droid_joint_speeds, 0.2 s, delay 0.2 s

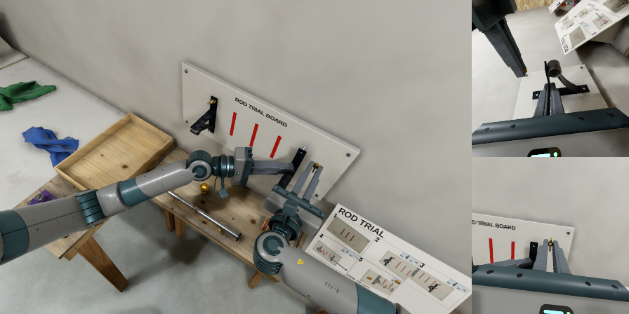R joints 77 37 -100 125 -20 -87 -82, 714 -122 414, 100 6 0, 6 -100 0, 12. L joints 32 15 -35 97 63 -26 62, 734 -61 336, 60 -80 1, 1 -1 -100, 4. Torso joints 909. Base. Camera 231 -115 951, 56 25 -79, 56 -82 14

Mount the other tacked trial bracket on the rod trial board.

[-0.08, -0.23, 0.00, -0.25, -0.03, -0.02, 0.00, 0.95, 0.08, 0.00, -0.04, -0.12, 0.15, 0.05, -0.11, 1.00, 0.000, 0.000, 0.000, 0.00]
